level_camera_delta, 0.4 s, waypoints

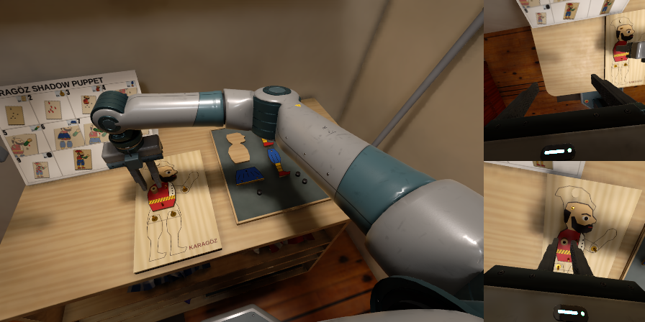R -267 542 382, 0 100 0, 96 0 28, 30. L -522 307 265, 0 100 0, 96 0 28, 128. Base. Head -16 49. Camera 602, 0 75 66, 100 0 0

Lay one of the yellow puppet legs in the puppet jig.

R642488536499505500500 L500500500 B500500500
